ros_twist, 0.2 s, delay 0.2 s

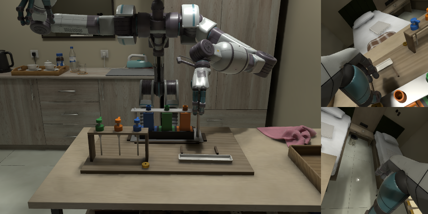R 532 -511 521, 0 0 -100, 91 -42 0, 119, tips 21 -14 152, 30 130 154, 6 130 155. L 700 179 171, 0 0 -100, -100 0 0, 33, tips 19 -32 153, 34 -85 155, 9 -85 155. Base. Camera 1794 46 535, -95 -2 -31, -2 100 0

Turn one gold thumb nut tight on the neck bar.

right_twist: {linear: {x: 0.000, y: 0.000, z: 0.000}, angular: {x: 0.00, y: 0.00, z: 0.00}}
right_gripper: {position: 0.119}
right_thumb: {thumb_x: 0.000, thumb_y: 0.000, thumb_z: 0.000}
right_index: {index_x: 0.000, index_y: 0.000, index_z: 0.000}
right_middle: {middle_x: 0.000, middle_y: 0.000, middle_z: 0.000}
left_twist: {linear: {x: -0.073, y: 0.069, z: -0.002}, angular: {x: 0.00, y: -0.03, z: 0.00}}
left_gripper: {position: 0.035}
left_thumb: {thumb_x: 0.003, thumb_y: 0.008, thumb_z: 0.002}
left_index: {index_x: 0.000, index_y: 0.000, index_z: 0.000}
left_middle: {middle_x: 0.000, middle_y: 0.000, middle_z: 0.000}
cmd_vel: {linear: {x: 0.000, y: 0.000}, angular: {z: 0.00}}
